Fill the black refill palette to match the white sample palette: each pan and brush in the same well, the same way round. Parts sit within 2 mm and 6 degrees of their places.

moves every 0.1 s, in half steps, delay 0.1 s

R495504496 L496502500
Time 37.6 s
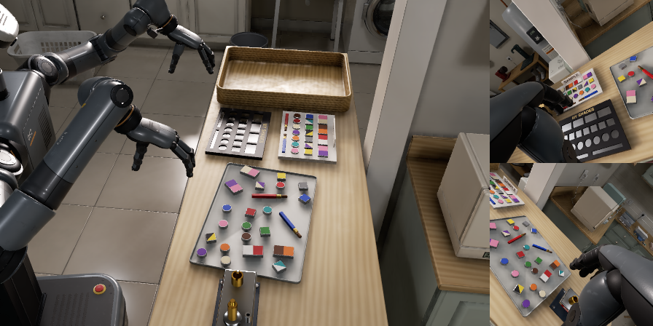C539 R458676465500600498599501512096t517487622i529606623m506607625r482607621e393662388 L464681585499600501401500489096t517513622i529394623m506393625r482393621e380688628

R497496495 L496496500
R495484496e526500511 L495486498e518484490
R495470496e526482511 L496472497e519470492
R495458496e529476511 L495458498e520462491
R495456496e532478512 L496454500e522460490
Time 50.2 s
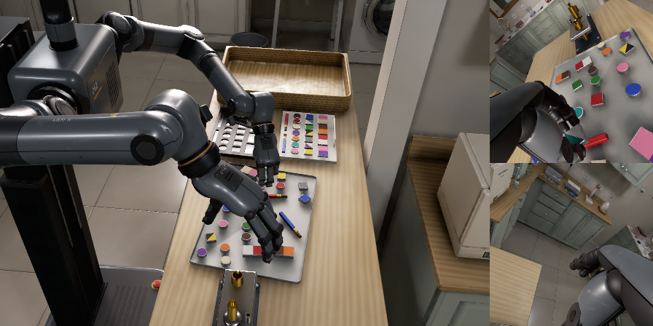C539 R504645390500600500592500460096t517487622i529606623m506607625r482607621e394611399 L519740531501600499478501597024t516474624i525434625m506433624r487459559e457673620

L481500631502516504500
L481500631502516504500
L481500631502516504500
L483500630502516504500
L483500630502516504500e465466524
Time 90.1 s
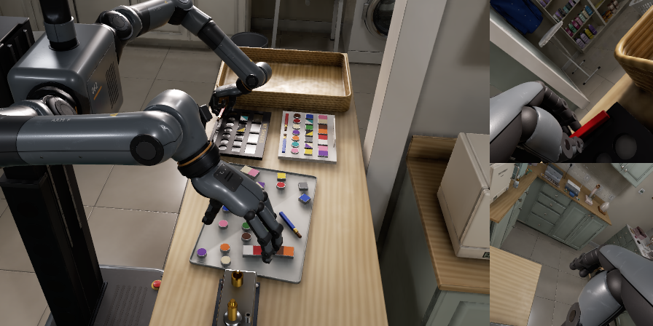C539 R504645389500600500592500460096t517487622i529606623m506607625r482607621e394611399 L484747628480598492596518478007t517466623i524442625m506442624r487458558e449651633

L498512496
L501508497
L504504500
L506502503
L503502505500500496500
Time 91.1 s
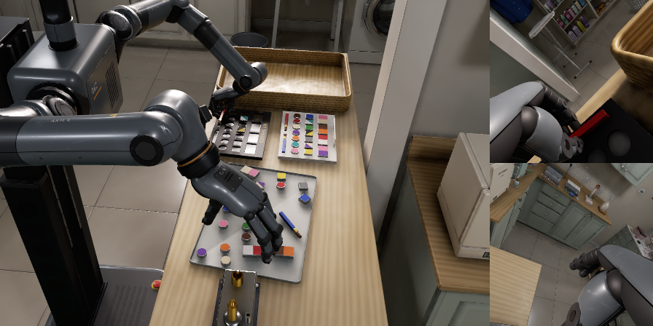C539 R504645389500600500592500460096t517487622i529606623m506607625r482607621e394611399 L484750628491599494597507478007t517466624i525442625m506443624r487458558e445650635

L496502502499498489500i500499500m500499500
Lt500502500i500498500m500498500
L499502503t501502500i500497500m500497500
Lt501503500i500495500m500497500
hold
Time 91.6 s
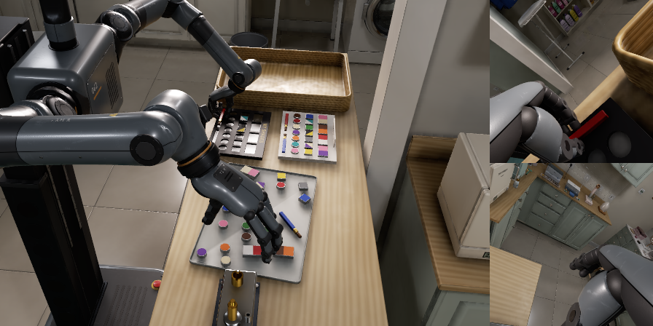C539 R504645389500600500592500460096t517487622i529606623m506607625r482607621e394611399 L484751628500600493598499479012t517469624i525441625m506440625r487458558e442647637

Lt500500499i500495501
Lt500499500m500499500
L500500500i500496501
L500490500
L500480500
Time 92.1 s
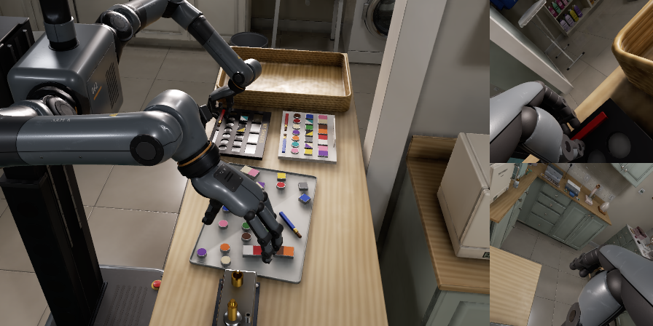C539 R504645389500600500592500460096t517487622i529606623m506607625r482607621e394611399 L484750629499600493598499479016t518470624i525436625m506438625r487458558e442647637

L500482500i500500499m500499500r500501503
Lt499500500i500502500r500501505
Li500502500r500501506
Lr500501505
L502496499t500502500i500499500m500498500
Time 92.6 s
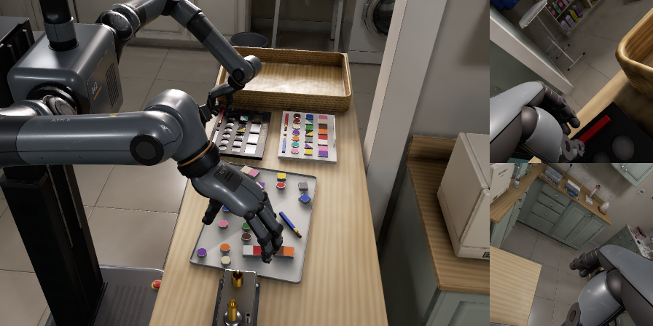C539 R504645389500600500592500460096t517487622i529606623m506607625r482607621e394611399 L484748629500600493598499479016t517469624i525436625m506437625r487459564e440645638

L507478492500496500500t500508500i501493500m500492500r500500502
L515458478500488500500t500510500i501491500m500490500r500500501
L540462444501468502500
L563476411500448504500m500497500
L578488396500440504500
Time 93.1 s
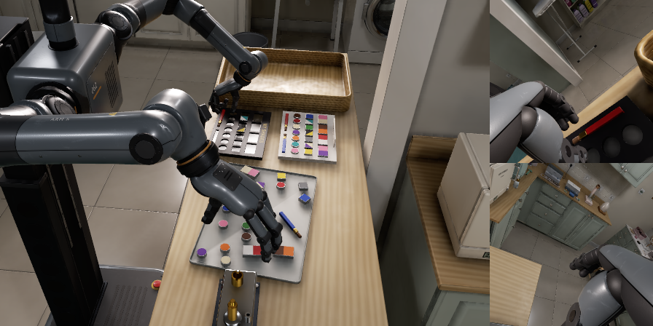C539 R503645390500600500592500460096t517487622i529606623m506607625r482607621e394611399 L490740620500600494600499497035t517479624i526428625m506427625r487460566e442644637

L581496394500440504500
L578500393500440504500e558526457
L577500394499438503500
L577500394499438503500
L578502396499438503500
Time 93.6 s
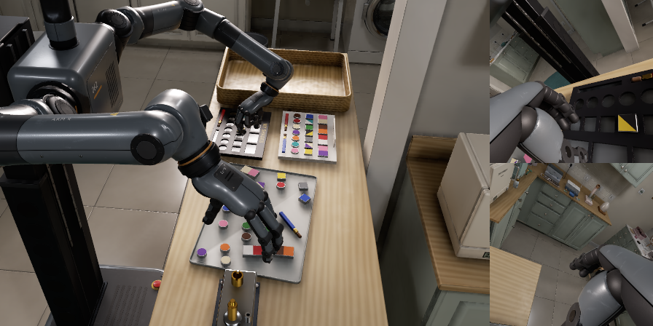C539 R504645389500600500592500460096t517487622i529606623m506607625r482607621e394610399 L512739591499600494585503552036t517479624i526427625m506427625r487460567e459653626

L579502395501438502500e541518455
L579500395500438500500e539512454
L579498395500438500500e534512454
L578500393500438500500e532512450
L577504394500438500500e531512449
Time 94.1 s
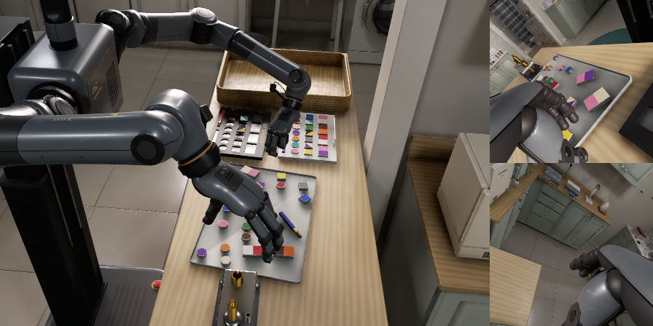C539 R504645389500600500592500460096t517487622i529606623m506607625r482607621e394611399 L534739562499600495542505590036t517479624i526427625m506427625r487460567e470658612

L578502398500438500500e527506449
L567506411500446500500e525506450
L555510426500456500500
L533518457499472498500
L513526486
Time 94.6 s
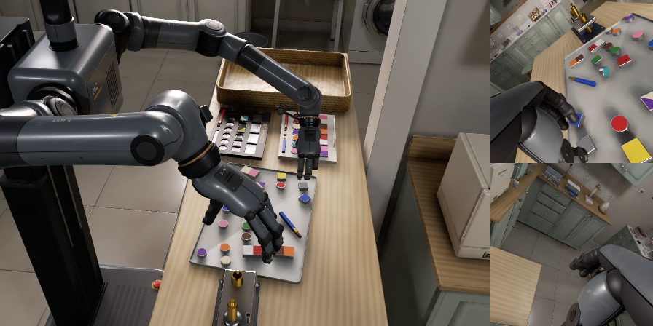C539 R504645389500600500592500460096t517487622i529606623m506607625r482607621e394611399 L551741537499600495495505600036t517479624i526427625m506427625r487460567e478660597

L503520501
hold
L501500502
hold
L500504500
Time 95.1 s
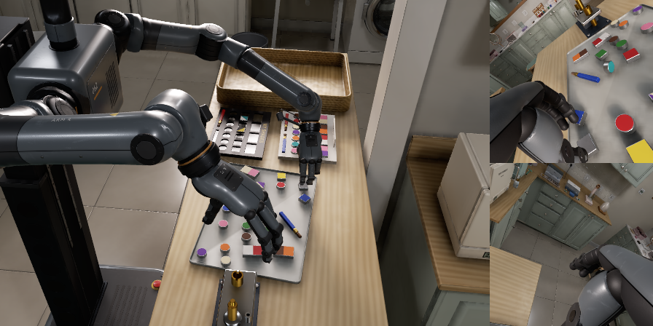C539 R504645390500600500592500460096t517487622i529606623m506607625r482607621e394611399 L552744537500600495493505600036t517479624i526427625m506427625r487460567e479663595

L501522502
L502538504502500499500t500498500i500502500
L502540504m500502500
L503532501t500496500i500504500m500503500
L500520500t500494500i499507500m500505500
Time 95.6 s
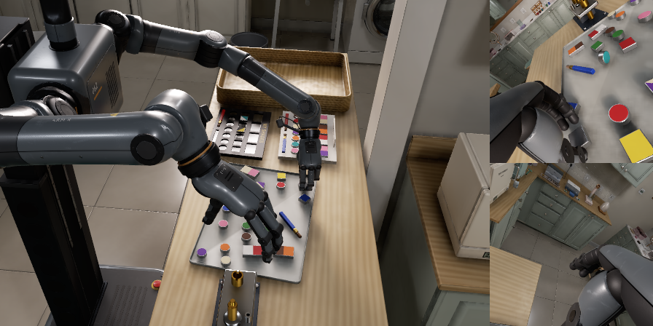C539 R504645390500600500592500460096t517487622i529606623m506607625r482607621e394611399 L553751537501600496493504600033t517478624i526429625m506428625r487460567e478667591

L500510500m500505500
Lt500495500i499507500m500505500
Lt500500499i500501500m500505500
Lt500496499i500504499m500501499
Lt501492498i500505498m500502499r500500497
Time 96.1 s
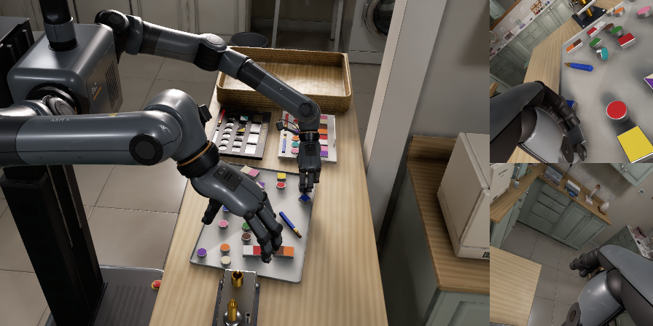C539 R504645389500600500592500460096t517487622i529606623m506607625r482607621e394611399 L553753537501600496493504600025t517476624i525434626m506434625r487460567e479668589

hold
Lm500502499r500500497
L500500500r500500497
L500488500
L497470504500498500500r500500497e502476524
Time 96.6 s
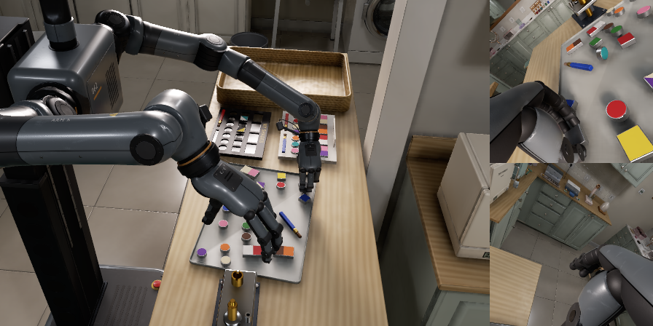C539 R504645389500600500592500460096t517487622i529606623m506607625r482607621e394611399 L553753537501600496493504600024t517475624i525435625m506433624r487460562e479668589

L490448515500490500500e491454559
L474438532501480502500e481442586
L454450557501466502500i500505499r500499498e459432609
L438470578499454503500e444424610
L426488586500448504500e437422596
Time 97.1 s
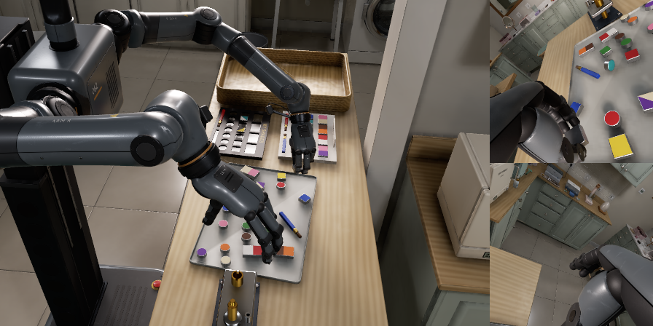C539 R504646389500600500592500460096t517487622i529606623m506607625r482607621e394611399 L546741547501600497473503596024t517475624i525434625m506433624r487459559e474655607

L427496583500446504500e436416571
Re500498500 L435500570499452503500e450426546
L451500552499464503500e460450531
L460502540499472503500e460482531
L464504538499474503500e443516545
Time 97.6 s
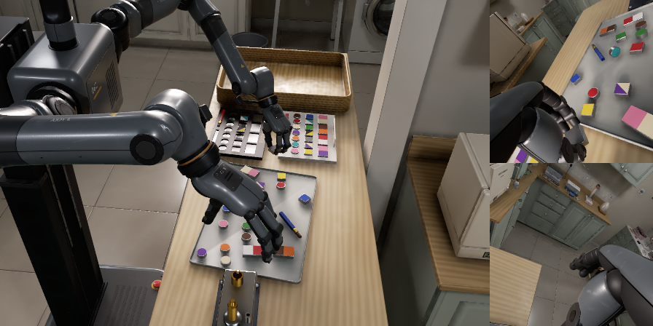C539 R504645389500600500592500460096t517487622i529606623m506607625r482607621e394611399 L529739566500600497435502576024t517475624i525435625m506433624r487459558e459636625

L462502543499470503500
L450500564501460502500
L435498581503450501500
L427502592503444501500
L424506594500442500500
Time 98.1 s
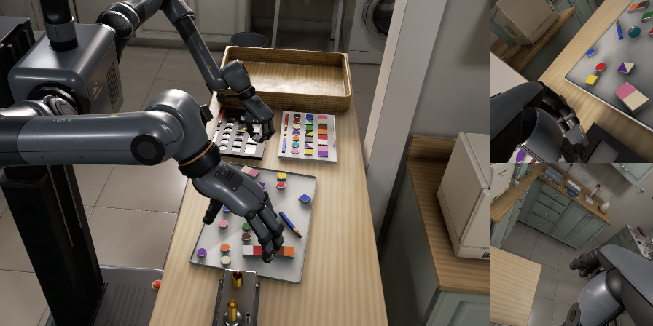C539 R504645390500600500592500460096t517487622i529606623m506607625r482607621e394611399 L515740583498600498412499547024t517475624i525435625m506433624r487459558e437641639

L434520579500448500500
L451538561501460502500
L474542535501478502500
L492536514500492500500
L499522503498498501500
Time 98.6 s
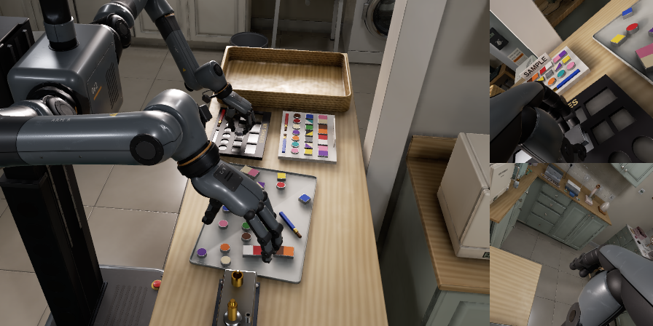C539 R504645390500600500592500460096t517487622i529606623m506607625r482607621e394611399 L501747599498600499401499513024t517475624i525435625m506433624r487459558e423639642

hold
hold
L497502499501500502500
L496506502499500503500
L499508503
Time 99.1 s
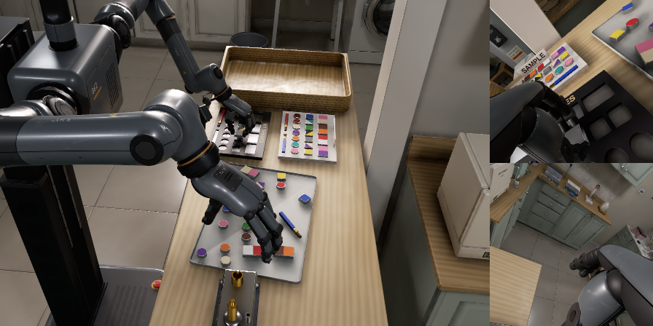C539 R504645389500600500592500460096t517487622i529606623m506607625r482607621e394611399 L501749599497600498401498513024t517475624i525435625m506433624r487459558e423641643

L501508502
L504506503
L504502503501500502500t501494499i500504499r500499500
L503502501503500501500t500498500i500501500m500501500
L501502497506500499500t500501500i500499500m500499500r500501500
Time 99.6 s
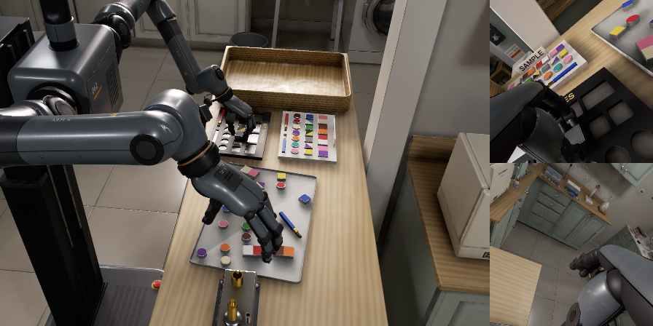C539 R504645390500600500592500460096t517487622i529606623m506607625r482607621e394611399 L501751600496600498401497513024t517475624i525434625m506433624r487458558e424642643

L499500498506500499500t500501500i500498500m500498500r500501500
Lt500502500i500497500m500497500
L500502500t500502500i500497500m500497500
Lt500503500i500496500m500497500
Lt500501500i500495500
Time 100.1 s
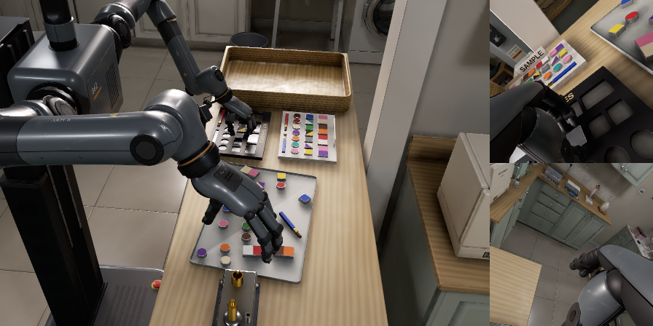C539 R504645389500600500592500460096t517487622i529606623m506607625r482607621e394611399 L501751600497600501401497513030t516478624i525433625m506430624r487459558e424643642

hold
Li500496501
L500498500
L500488500
L502480499i500499500
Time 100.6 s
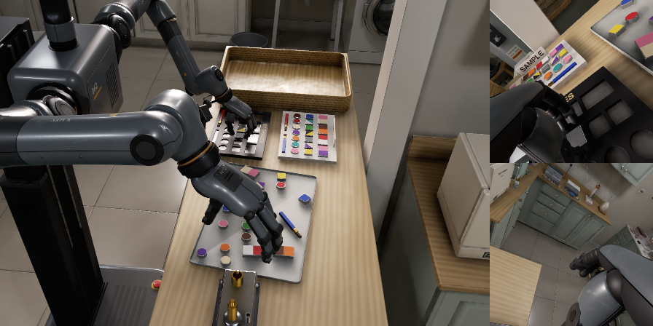C539 R504645389500600500592500460096t517487622i529606623m506607625r482607621e394611399 L501750600497600501401497513034t516479624i526428625m506429624r487459558e424643642

L500484500r500501504
Lr500501506
Li500501499
Lr500500504
L502496499t500501500i500499500m500498500r500500503
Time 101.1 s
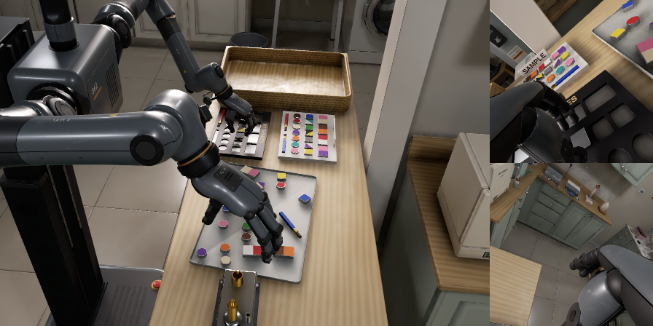C539 R504645389500600500592500460096t517487622i529606623m506607625r482607621e394611399 L501748600497600501401497513034t516479624i526428625m506429624r487460564e424640642

L503478494
L511460483i500499500
L532460450499498498500
L552472419500496496500
Re500500500 L562486405500494496500e567554486
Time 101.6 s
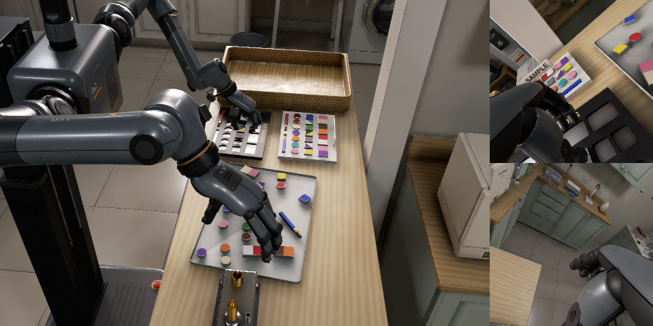C539 R503645390500600500592500460096t517487622i529606623m506607625r482607621e394611399 L506741592498600500401498512036t516479624i526427625m506427624r487460566e425639642

L566496400500494496500e581558476
L566500400500494496500e582564466
L563498402500494496500
L562498400500494496500
L561502403500496496500
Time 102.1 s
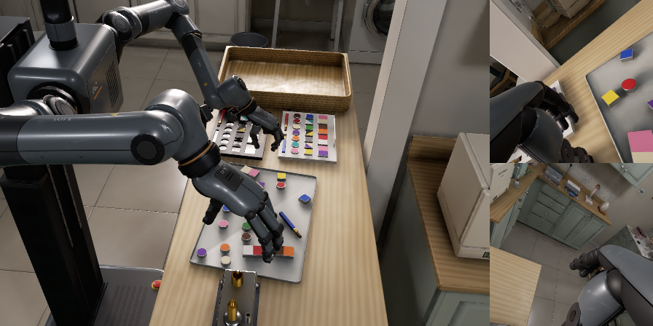C539 R504645389500600500592500460096t517487622i529606623m506607625r482607621e394611399 L524740565501600500400501506036t516479624i526427625m506427624r487460566e445655635

L554506416500496496500
L545510432500496496500
L526516461e529522466
L508522486
L498516501
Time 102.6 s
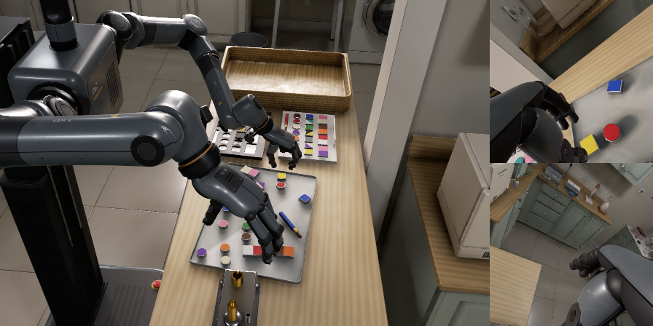C539 R504646389500600500592500460096t517487622i529606623m506607625r482607621e394611399 L536743547504600501400504503036t516479624i526427625m506427624r487460566e461667620

hold
hold
hold
L500520500
L500540500499500498500t501498500i500502500m500502500
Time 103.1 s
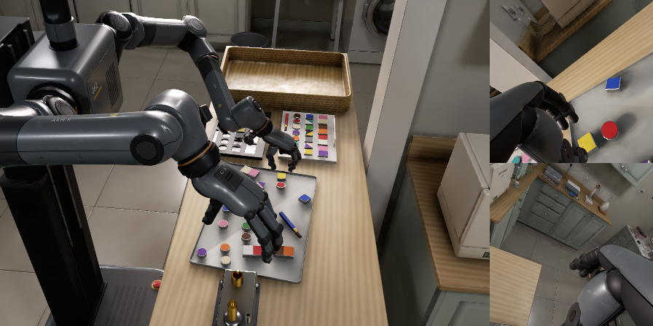C539 R504645389500600500592500460096t517487622i529606623m506607625r482607621e394611399 L536744547504600501400504503036t516479624i526427625m506427624r487460566e460668620

L500542500t501495499
L500532500t500497500
L499520498t500495500i500505500m500505500
L500508500
L500502500t500496500i500505500m500505500
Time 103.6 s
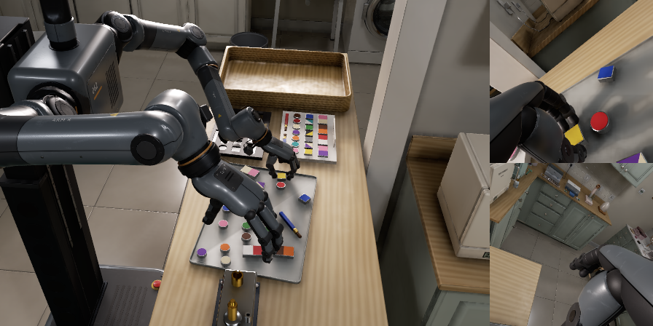C539 R504645390500600500592500460096t517487622i529606623m506607625r482607621e394611399 L536753547505600500400505503027t517475624i526431625m506431624r487460566e460673618

Lt500500499i500501500m500501500
Lt500496499i500502499m500501499r500500499
Lt501493498i500503499m500502499r500500497
hold
Lr500500497
L500498500r500500497
L500486500r500500497
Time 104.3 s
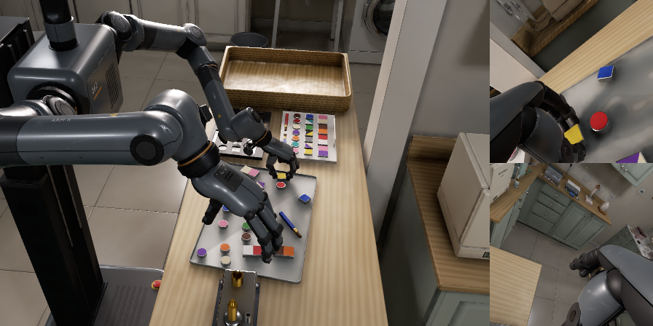C539 R504645389500600500592500460096t517487622i529606623m506607625r482607621e394611399 L536753547505600500400505504024t517473623i525433624m506432624r487460563e460674618

L497470504500502500500r500500497
L486452512e495464523
L471440525498502501500e481450540
L447450549499504503500t500495499m500503499r500499499e457448555
L425470571498506505500e434444566
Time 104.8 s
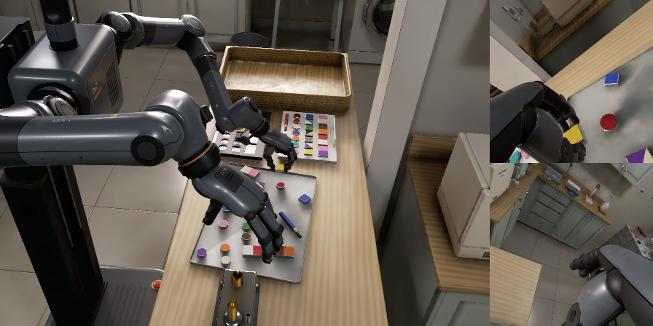C539 R504645389500600500592500460096t517487622i529606623m506607625r482607621e394611399 L532744550505600500400505505024t517473623i525433625m506432624r487460560e458667623

L412488580498508505500e419442565
L410498581498508505500r500499499e413440557
L410504581498508505500e415436544
L413512579497506506500
L428526564498506505500
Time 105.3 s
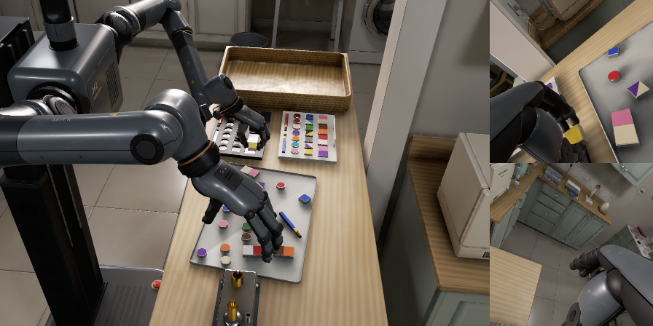C539 R504645390500600500592500460096t517487622i529606623m506607625r482607621e394611399 L510740571501600498401501511024t517473623i525433624m506432624r487458558e436651639

L448540547498504505500
L474540528
L492532511
L500518500
L499506498
